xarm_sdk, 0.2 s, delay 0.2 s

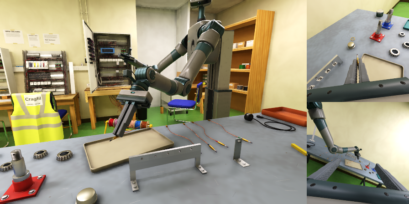R 636 -72 392, -12 99 -10, 94 15 32, 128. L 647 757 110, 41 59 -70, 82 -57 0, 7. Camera 582 1255 327, -11 -97 -23, -99 11 -2
right.set_servo_cartesian([635.7, -71.9, 392.3, 107.7, -70.3, 170.1])
right.set_gripper_position(850)
left.set_servo_cartesian([646.9, 756.7, 110.0, -180.0, -45.6, 55.1])
left.set_gripper_position(44)

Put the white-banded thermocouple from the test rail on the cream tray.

right.set_servo_cartesian([635.6, -71.9, 392.3, 107.6, -70.3, 170.2])
left.set_servo_cartesian([693.6, 752.1, 61.8, -180.5, -45.9, 44.6])
left.set_gripper_position(1)
